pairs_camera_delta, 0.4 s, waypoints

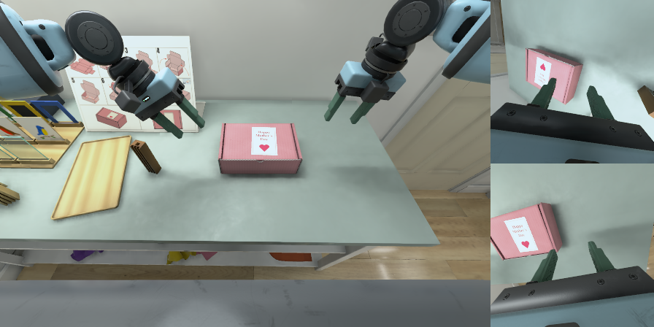R 242 -117 462, -13 54 83, 99 8 10, 60. L -135 -86 440, 50 53 69, -87 30 40, 60. Base. Head 0 53. Camera 1285, 0 -60 -80

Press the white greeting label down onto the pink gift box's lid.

done
